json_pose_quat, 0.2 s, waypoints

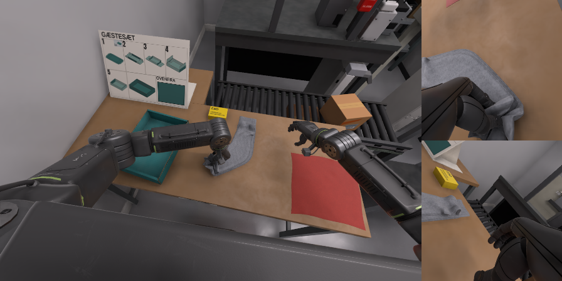R 531 -263 892, 19 7 -98, 92 35 20, 47, tips 13 10 104, 18 69 105, 3 69 106, -11 69 102, -23 71 92. L 400 36 826, -27 48 -83, -41 73 55, 0, tips 12 -30 105, 18 -42 105, 3 -41 106, -10 -39 103, -23 -40 92. Base. Head 8 59. Camera 120 8 1473, 51 8 -86, 14 -99 0
{"right": {"position": [0.531, -0.263, 0.892], "rotation": [0.059, 0.565, 0.819, 0.083], "gripper": 0.047, "thumb": [0.013, 0.010, 0.104], "index": [0.018, 0.069, 0.105], "middle": [0.003, 0.069, 0.106], "ring": [-0.011, 0.069, 0.102], "little": [-0.023, 0.071, 0.092]}, "left": {"position": [0.400, 0.036, 0.826], "rotation": [0.075, 0.242, -0.926, -0.279], "gripper": 0.000, "thumb": [0.012, -0.030, 0.105], "index": [0.018, -0.042, 0.105], "middle": [0.003, -0.041, 0.106], "ring": [-0.010, -0.039, 0.103], "little": [-0.023, -0.040, 0.092]}, "base": [0.000, 0.000, 0.000], "head": [0.145, 1.027]}

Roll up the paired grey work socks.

{"right": {"position": [0.528, -0.267, 0.892], "rotation": [0.058, 0.559, 0.822, 0.085], "thumb": [0.013, 0.009, 0.104], "middle": [0.003, 0.068, 0.105], "ring": [-0.010, 0.069, 0.102]}, "left": {"position": [0.401, 0.035, 0.828], "rotation": [0.089, 0.237, -0.904, -0.344], "thumb": [0.019, -0.072, 0.078], "index": [0.015, -0.018, 0.091], "middle": [0.005, -0.027, 0.098], "ring": [-0.010, -0.038, 0.102]}}
